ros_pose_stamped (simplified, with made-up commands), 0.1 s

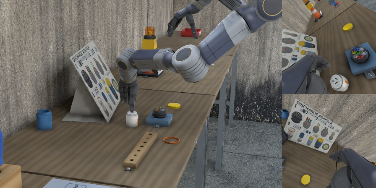R 495 -163 1190, 0 0 -100, 100 0 0, 96, tips 15 -12 123, 21 106 124, 4 106 125, -13 107 122, -28 104 102. L 593 116 941, 0 0 -100, -43 90 0, 79, tips 15 0 124, 21 -94 125, 4 -93 125, -12 -94 121, -27 -92 108. Base. Camera -190 1706 1494, 41 -87 -27, -90 -43 1
right_pose: {position: {x: 0.4953, y: -0.1632, z: 1.1902}, orientation: {x: -0.708, y: -0.707, z: 0.000, w: 0.001}}
right_gripper: {position: 0.0960}
right_thumb: {thumb_x: 0.0149, thumb_y: -0.0120, thumb_z: 0.1231}
right_index: {index_x: 0.0211, index_y: 0.1056, index_z: 0.1242}
right_middle: {middle_x: 0.0039, middle_y: 0.1063, middle_z: 0.1253}
right_ring: {ring_x: -0.0126, ring_y: 0.1067, ring_z: 0.1216}
right_little: {little_x: -0.0282, little_y: 0.1043, little_z: 0.1022}
left_pose: {position: {x: 0.5929, y: 0.1157, z: 0.9414}, orientation: {x: 0.221, y: -0.975, z: -0.001, w: 0.001}}
left_gripper: {position: 0.0789}
left_thumb: {thumb_x: 0.0148, thumb_y: 0.0002, thumb_z: 0.1240}
left_index: {index_x: 0.0211, index_y: -0.0942, index_z: 0.1255}
left_middle: {middle_x: 0.0041, middle_y: -0.0932, middle_z: 0.1252}
left_ring: {ring_x: -0.0124, ring_y: -0.0944, ring_z: 0.1215}
left_little: {little_x: -0.0268, little_y: -0.0917, little_z: 0.1082}
base: {forward: 0.0000, left: 0.0000, turn_left: 0.000}

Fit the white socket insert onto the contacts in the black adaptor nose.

right_pose: {position: {x: 0.4945, y: -0.1631, z: 1.1905}, orientation: {x: -0.708, y: -0.707, z: 0.000, w: 0.001}}
left_pose: {position: {x: 0.5921, y: 0.1157, z: 0.9409}, orientation: {x: 0.219, y: -0.976, z: -0.003, w: 0.001}}
left_gripper: {position: 0.0792}
left_thumb: {thumb_x: 0.0148, thumb_y: 0.0008, thumb_z: 0.1244}
left_index: {index_x: 0.0214, index_y: -0.0946, index_z: 0.1254}
left_middle: {middle_x: 0.0040, middle_y: -0.0929, middle_z: 0.1252}
left_little: {little_x: -0.0276, little_y: -0.0951, little_z: 0.1066}
base: {forward: -0.0001, left: 0.0000, turn_left: 0.000}
